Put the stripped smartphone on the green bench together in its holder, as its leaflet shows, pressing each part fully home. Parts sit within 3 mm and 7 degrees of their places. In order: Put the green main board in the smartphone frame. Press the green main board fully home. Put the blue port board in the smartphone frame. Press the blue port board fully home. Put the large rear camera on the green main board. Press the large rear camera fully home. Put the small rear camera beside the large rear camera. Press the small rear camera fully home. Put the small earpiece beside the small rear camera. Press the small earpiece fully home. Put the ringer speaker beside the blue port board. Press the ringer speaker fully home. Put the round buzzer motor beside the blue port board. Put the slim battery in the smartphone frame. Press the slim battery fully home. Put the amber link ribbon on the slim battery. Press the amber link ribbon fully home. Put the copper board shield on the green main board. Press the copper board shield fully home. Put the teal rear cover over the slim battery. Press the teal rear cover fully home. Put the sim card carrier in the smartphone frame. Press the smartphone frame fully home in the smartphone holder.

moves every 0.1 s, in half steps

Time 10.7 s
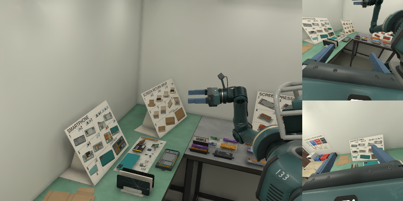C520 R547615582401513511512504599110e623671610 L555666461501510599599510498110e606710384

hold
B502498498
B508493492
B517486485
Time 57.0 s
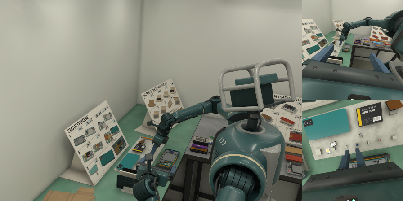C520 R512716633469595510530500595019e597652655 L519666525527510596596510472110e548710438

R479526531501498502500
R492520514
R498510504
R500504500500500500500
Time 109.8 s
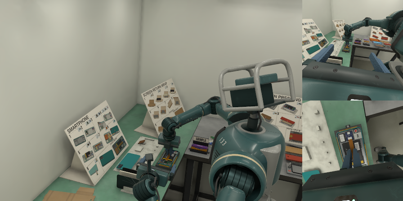C520 R536720635510595529594501467001e595653654 L519666525527510596596510472110e548710438

hold
hold
R500504500
R500508500499500498500
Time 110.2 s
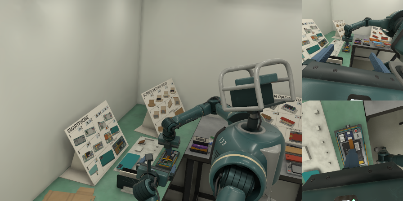C520 R536720635510595529594501467000e595653654 L519666525527510596596510472110e548710438

R500512500
R501516502
R501520502
R502524503
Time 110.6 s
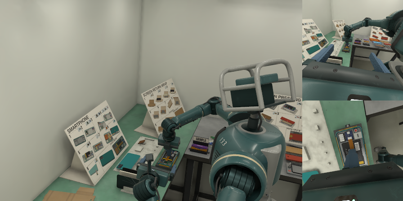C520 R536721635510595529594500467000e595653654 L519666525527510596596510472110e548710438

R502526503
R502528503
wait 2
R501504502
R498484504497498499540
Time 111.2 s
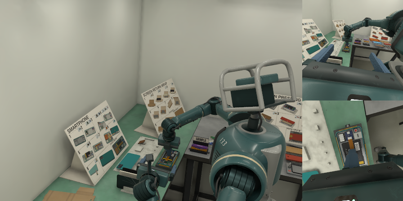C520 R536721635510595529594500467000e595653654 L519666525527510596596510472110e548710438

R487468513497486499540
R477462523497472499540
R468474531496464498538
R464486534495464496500
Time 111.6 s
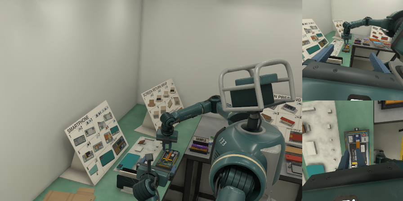C520 R532715640506596528599498484026e596651654 L519666525527510596596510472110e548710438

R466492532493464497500
R468494531495462499500
R466496532496462498500e495492499
R466496532496464498500e492492498
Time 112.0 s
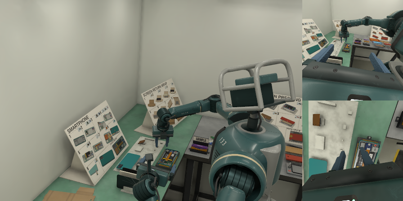C520 R525713647501597525599496512046e595650654 L519666525527510596596510472110e548710438

R466498532496464498500e492496498
R467500534495462499500e492500498
R466500532495462499500e489498497
R466500532496462498500
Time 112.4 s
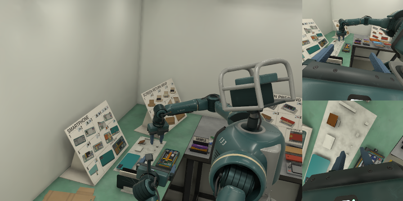C520 R517713655496598521592495539046e592649654 L519666525527510596596510472110e548710438

R466500532496462498500
R466500532495464499500
R468502531493464497500
R468504531496462498500
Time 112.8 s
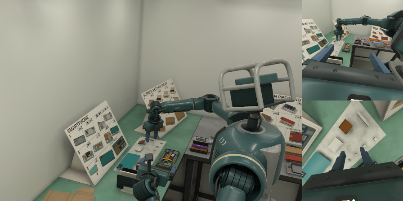C520 R511713661494599516579495561046e587650652 L519666525527510596596510472110e548710438

R466504532496462498500
R467504534496464498500
R466508532496464498500
R466510532496462498500
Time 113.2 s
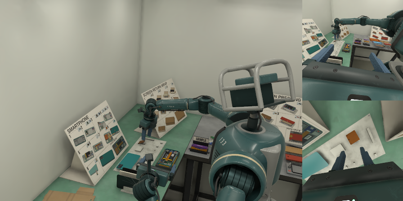C520 R503714669492599510557497582046e580651649 L519666525527510596596510472110e548710438

R468514531496464498500
R471518529496468498500
R478522521497476499500
R487524513497484499500
